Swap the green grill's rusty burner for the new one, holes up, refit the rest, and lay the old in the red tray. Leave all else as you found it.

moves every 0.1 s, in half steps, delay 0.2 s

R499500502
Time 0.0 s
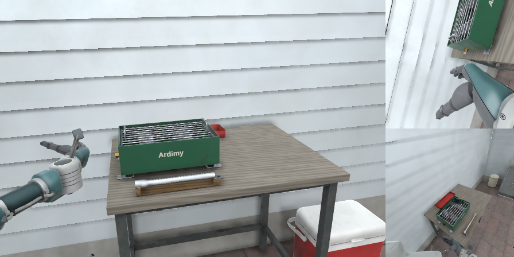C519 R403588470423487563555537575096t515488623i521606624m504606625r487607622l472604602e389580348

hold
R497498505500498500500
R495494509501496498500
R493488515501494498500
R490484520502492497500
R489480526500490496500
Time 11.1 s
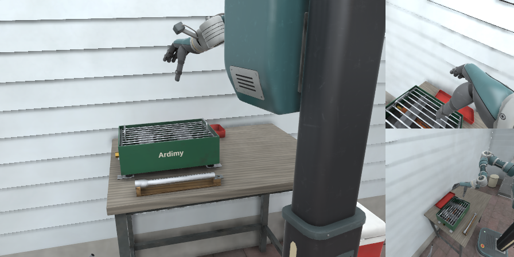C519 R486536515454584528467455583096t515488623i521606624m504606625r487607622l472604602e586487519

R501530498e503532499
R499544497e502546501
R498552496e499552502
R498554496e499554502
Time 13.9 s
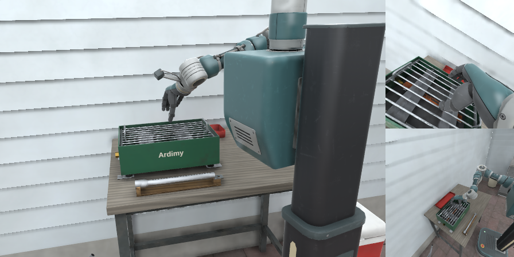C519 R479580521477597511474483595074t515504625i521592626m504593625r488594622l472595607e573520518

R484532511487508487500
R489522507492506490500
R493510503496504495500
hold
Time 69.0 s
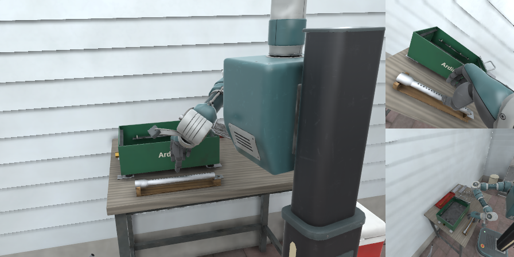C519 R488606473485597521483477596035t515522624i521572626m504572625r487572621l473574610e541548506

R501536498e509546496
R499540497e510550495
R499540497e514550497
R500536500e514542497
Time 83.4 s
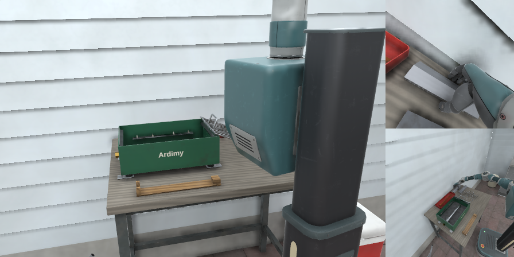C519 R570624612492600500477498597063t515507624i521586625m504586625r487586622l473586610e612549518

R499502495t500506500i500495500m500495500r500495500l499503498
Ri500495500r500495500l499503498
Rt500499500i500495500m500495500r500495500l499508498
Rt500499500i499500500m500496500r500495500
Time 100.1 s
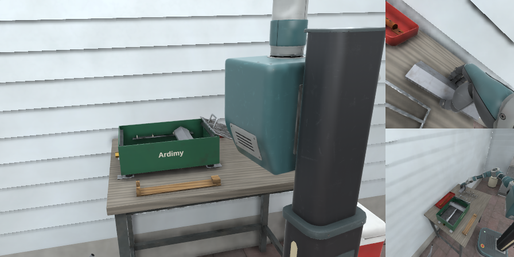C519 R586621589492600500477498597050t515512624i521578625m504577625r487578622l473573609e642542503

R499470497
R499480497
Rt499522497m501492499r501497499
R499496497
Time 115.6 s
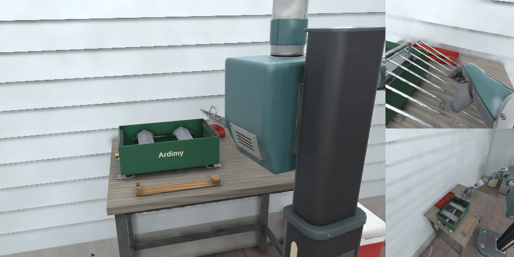C519 R552601540448585493481496598069t515506624i520590625m504590625r487590622l473586609e657543488

R489490495501500498500
R476486493502500497500
R462480489501500494500
R452474487502500492500t501541492
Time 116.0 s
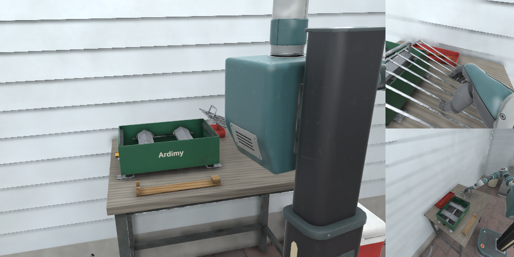C519 R550600540449586493481496598068t515506624i520590625m504590625r487590622l473586609e655543490

R439468484504500490500e452496548
R429466482503500488500e441490558
R418462480504498486500
R415462478504498486500
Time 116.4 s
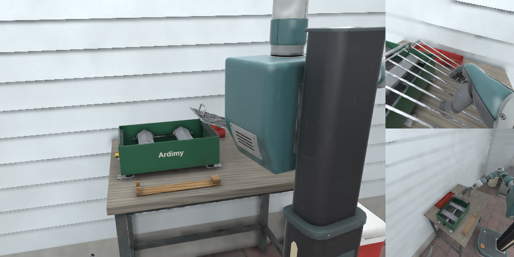C519 R539595538454589495481496598069t514506624i520590625m504590625r487590622l473586609e646543500

R413464477504498486500
R413468477503500488500
R410474478506500487500e392484551
R410482478506500487500e391482544
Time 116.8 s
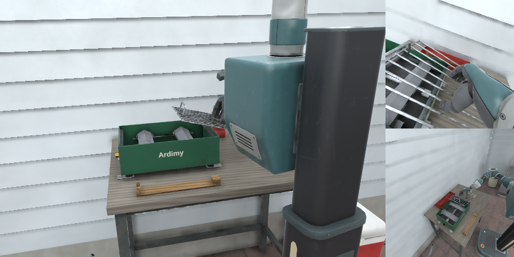C519 R522589534463593496480496598069t514506624i520590625m504590625r487590622l473586609e627541512

R409488477504498486500e387482536
R409494477503500488500e386488526
R408496479505500489500e384492518
R409500477506500487500
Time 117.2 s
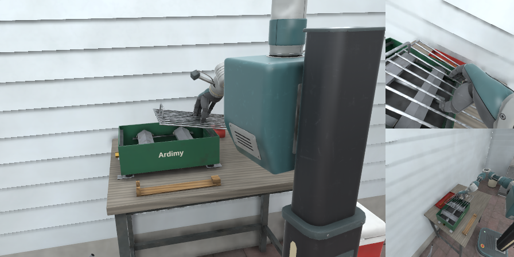C519 R503587530472596498479496598069t514506624i520590625m504590625r487590622l473586609e604538520

R413502477504498486500e391492502
R418504478503498488500e395494495
R429504482504500490500e412496491
R442504483504500493500e427500488
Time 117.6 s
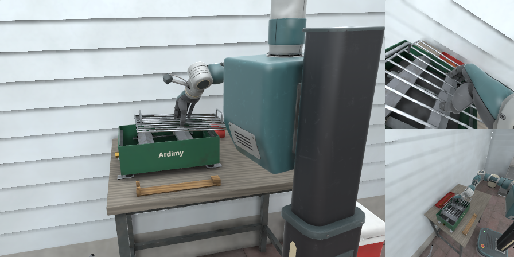C519 R486588526481598500478495597069t514506624i520590625m504590626r487590622l473586609e581537521

R458506488503500495500e450504490
R469502490502500497500e463498491
R483498494501500498500
hold
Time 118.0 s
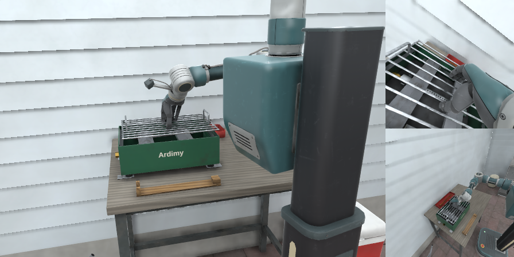C519 R476590524485599502478495597069t514506624i520590625m504590626r487590622l473586609e569537519

hold
hold
hold
hold
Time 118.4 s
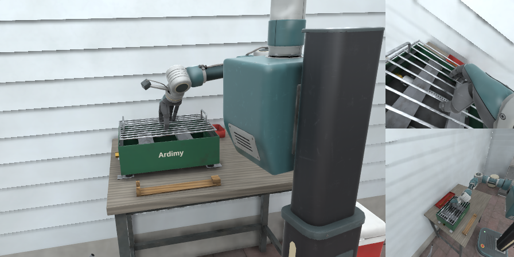C519 R475590524485599502478495597069t514506624i520590625m504590626r487590622l473586609e568536519

R499502497501500498500
R499508497501502498500
R499516497503502499500
R499518497503502499500
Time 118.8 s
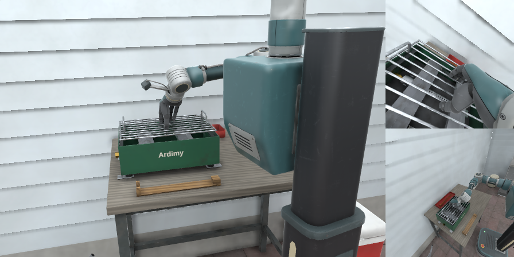C519 R475591524486599502478495597069t514506624i520590625m504590626r487590622l473586609e568537519

R500520496
R501520498501500498500
R501518498
R499514497
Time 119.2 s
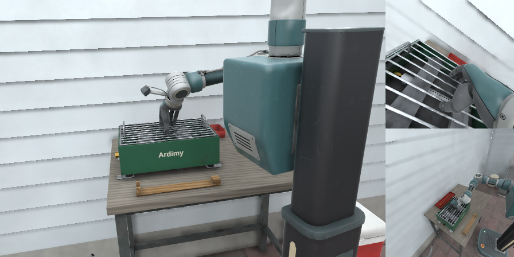C519 R475596524487599503479494598069t514506624i520590625m504590626r487590622l473586609e567540518

R499508495
R499506497
hold
hold
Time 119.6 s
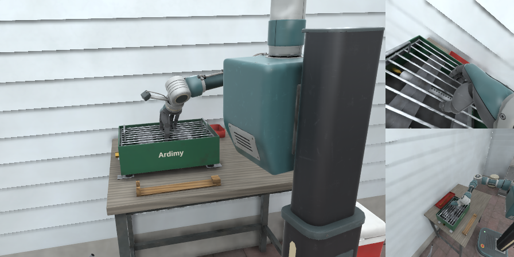C519 R475599524487599503479494598068t514506624i520590625m504590626r487590622l473586609e567541518

R499500497t501531496i500482500m500490499r501495500
Rt500511500i500494500m500497500r500498500
Rt500499500i500501500m500501500r500501500l500501500
Rt500499500i500501500m500501500r500501500l500502500
Rt500499500i500502500m500502500r500502500l500503500
Rt500499500i500502500m500503500r500503500
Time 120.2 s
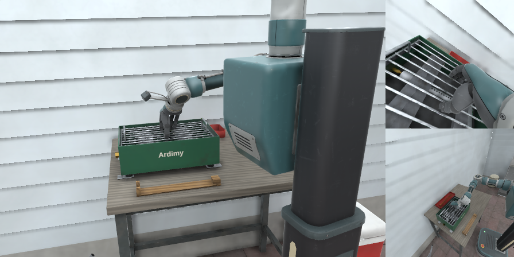C519 R475599524487599504479494598072t514504624i521592625m504591626r487592622l473587609e567541518

Rt500494500i500505500m500506500r500506500l500504499
Ri500505500m500507500r500504500l500506498
Rt501497500i500503500m500508499r500501500
Ri500499500m500509499r500498500
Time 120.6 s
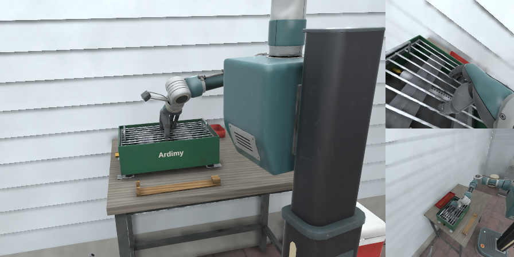C519 R475599524487599504479494597078t514501625i521597625m504592626r487596622l473592608e567541518

R498498499t501498499m500502499
R498494499t501503501i500497501m500499500r500498500
R498486499t501509501i500495501m500497500
R499474497
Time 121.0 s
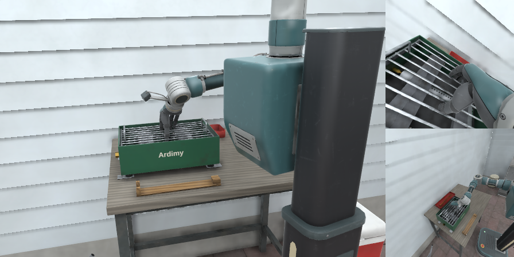C519 R475599524487599504479494597078t515502624i521595626m504593625r487595622l473595607e567541518

R502462497t500496499i500499499m500501500e503476502
R504452493503500502500e508472502
R507444488504498505500t499490499i500505499m500505500r500503500l500502499e512472503
R514440478509494508500t500489499i500510500m500509500r500508500l500506497e523468505
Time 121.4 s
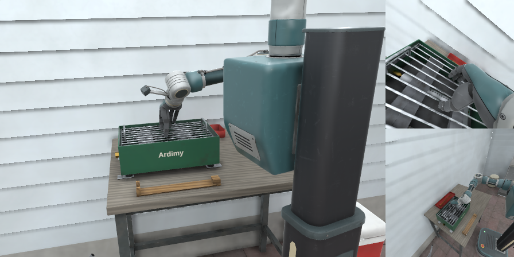C519 R476592524486599504479493597075t515503625i521592625m504593625r487594622l473595607e568537518

R523434470513490513500t500488499i500512499m500512500r500512500l500508496
R531434458518488516500t500491499
R536434452521486520500l499505497
R538434449522486521500
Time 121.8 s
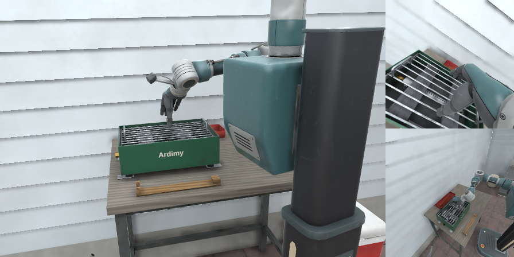C519 R480579518478597512474482595096t515489623i521604625m504605625r487605622l473602604e574531520

R538436449520486521500m500501500e543476503
R534440453519486519500e541472502
R531448458518486516500
R523460467515490514500
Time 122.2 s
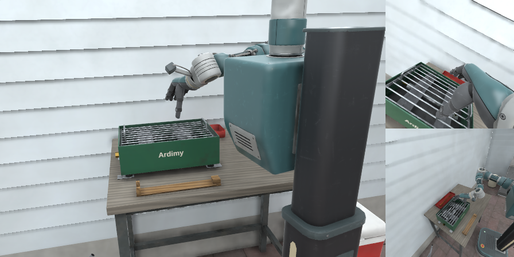C519 R487565509462590523469464588096t515488623i521604625m504606625r487606622l473601604e583526520

R516470474510494511500
R507486485
R501496494502498501500
hold
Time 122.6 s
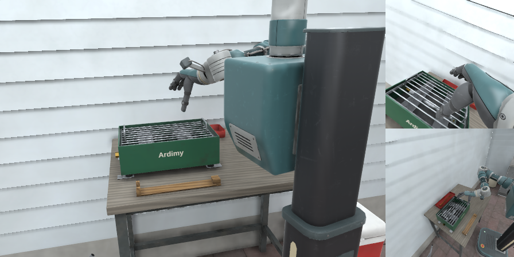C519 R491559504454584528468455583096t515488623i521604625m504606625r487606622l473601604e586524520

R499500497
hold
hold
hold
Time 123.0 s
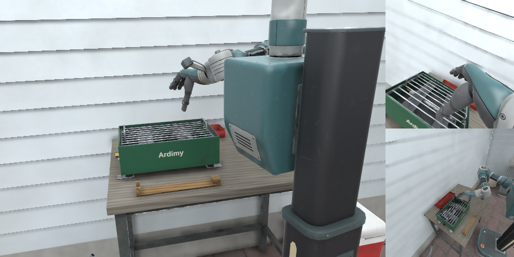C519 R491559504454584528467455583096t515488623i521604625m504606625r487606622l473601604e586524520

hold
hold
hold
hold
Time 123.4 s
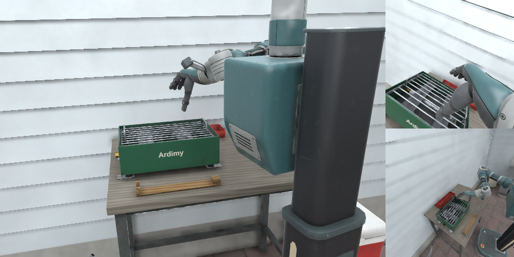C519 R491559504454584528467455583096t515488623i521604625m504606625r487606622l473601604e586524520

hold
hold
hold
hold
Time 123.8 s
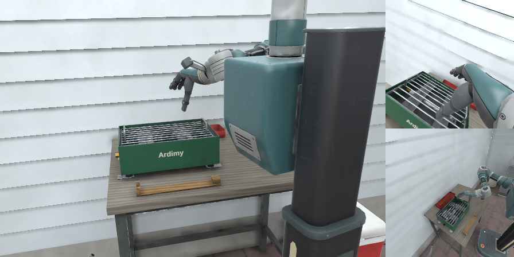C519 R491559504454584528467455583096t515488623i521604625m504606625r487606622l473601604e586524520

done
